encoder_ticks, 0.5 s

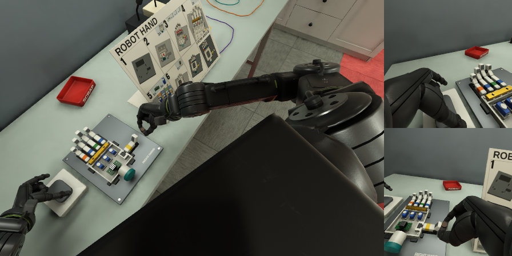R joints 29 56 -60 134 27 -51 81, 393 -74 124, -6 54 -84, 99 11 0, 10, tips 13 24 104, 13 55 105, 5 38 53, -9 36 47, -18 35 43. L joints -14 55 -20 128 14 -43 88, 415 212 72, 22 -54 -81, -93 -36 -1, 53, tips 13 5 105, 13 -83 105, 5 -36 62, -9 -34 55, -18 -33 50. Torso joints 769. Base. Camera 103 -37 619, 37 -27 -89, -59 -81 0
2374,2690,1363,3573,2350,1473,2974,10,13,24,104,13,55,105,5,38,53,-9,36,47,-18,35,43,1883,2678,1825,3508,2202,1554,3048,53,13,5,105,13,-83,105,5,-36,62,-9,-34,55,-18,-33,50,769,0,0,2048

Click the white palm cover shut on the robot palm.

2375,2690,1362,3573,2350,1472,2974,0,14,35,101,14,43,102,5,37,53,-9,36,46,-18,34,44,1852,2702,1839,3459,2218,1631,3042,52,13,5,105,13,-84,105,5,-37,62,-9,-34,55,-18,-33,50,769,0,0,2048
